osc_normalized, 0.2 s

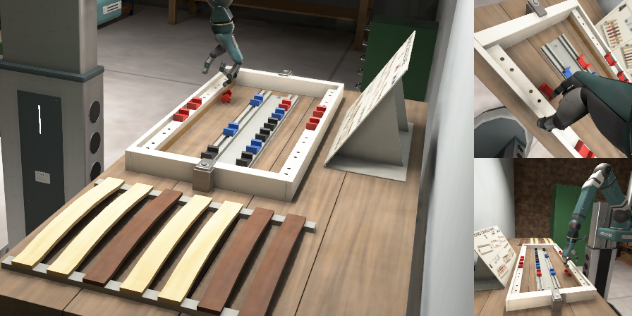R 145 -397 76, -7 46 -88, 13 -87 -47, 35, tips 15 12 125, 16 80 126, 7 44 71. Base. Camera -1655 -959 649, 88 24 -40, 29 -95 7

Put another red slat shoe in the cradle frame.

[0.032, 0.002, 0.003, 0.034, 0.015, 0.009, 0.02, 0.000, -0.039, -0.003, 0.000, 0.050, -0.006, 0.000, 0.000, 0.010, 0.000, 0.000, 0.000]
